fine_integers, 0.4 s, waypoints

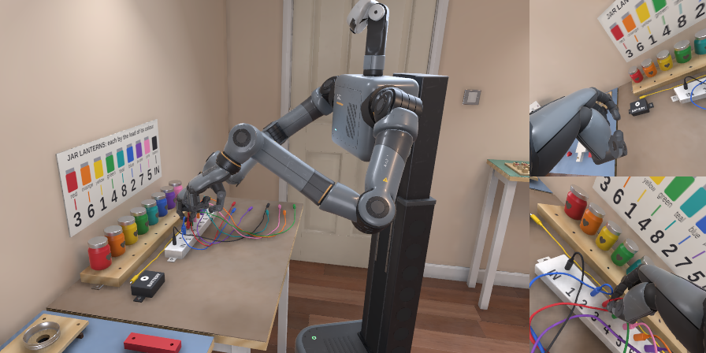R 643 -81 71, 0 -3 -100, 98 -19 0, 0, tips 24 40 123, 25 59 122, 6 44 75, -13 40 66. L 592 249 228, 1 0 -100, -100 -2 -1, 8, tips 17 -29 108, 25 -64 109, 6 -43 75, -13 -40 67. Base. Camera 597 1140 617, -17 -93 -31, -98 17 1
64253,-8086,7146,24138,19819,-325,0,2402,4041,12286,2463,5882,12243,560,4398,7459,-1312,4028,6633,59176,24882,22779,-22331,21982,-30,804,1723,-2901,10793,2548,-6374,10895,560,-4336,7493,-1311,-4032,6668,0,0,0

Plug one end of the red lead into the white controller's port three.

64180,-8215,6412,24166,19822,-425,0,2581,4741,12070,2464,5299,12050,560,4395,7465,-1305,4028,6642,59275,24881,22726,-22336,21987,-17,801,1733,-2908,10794,2500,-6374,10821,560,-4390,7434,-1311,-4060,6664,14,0,-1
